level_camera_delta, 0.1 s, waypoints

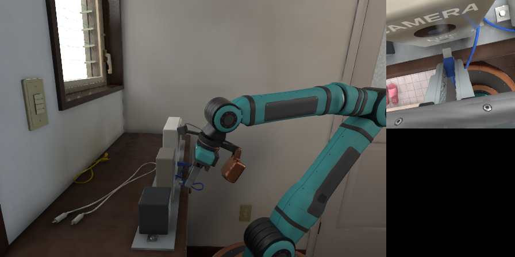R 2 337 620, -38 93 0, 0 1 100, 13. Camera 390, 1 27 96, 100 -4 0

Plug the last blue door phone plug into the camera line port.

R499501500500500500487
